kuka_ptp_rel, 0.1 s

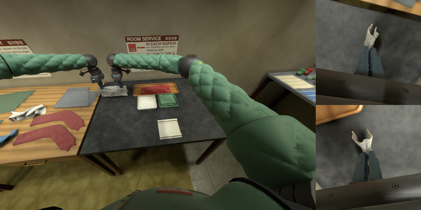R joints 87 3 -94 66 88 -84 -25, 876 202 928, 0 0 -100, -100 2 0, 5. L joints 101 46 -116 87 99 -72 -53, 879 353 928, 0 0 -100, 100 -2 0, 3. Torso joints 681. Base. Head -7 46. Camera 147 -4 1440, 68 -9 -72, -12 -99 1

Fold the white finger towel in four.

R: GRIP(6.8)
L: GRIP(0.0)
